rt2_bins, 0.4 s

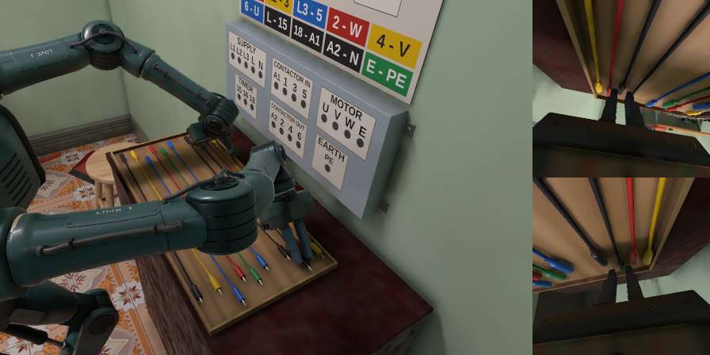R 552 -261 872, 0 -68 -73, 100 0 0, 17. L 556 220 872, 1 67 -74, -100 0 -1, 14. Base. Camera 190 -631 1465, 45 64 -62, 84 -54 5

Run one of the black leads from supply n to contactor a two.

0 129 128 124 128 128 128 218 129 128 124 128 128 128 223 128 128 128
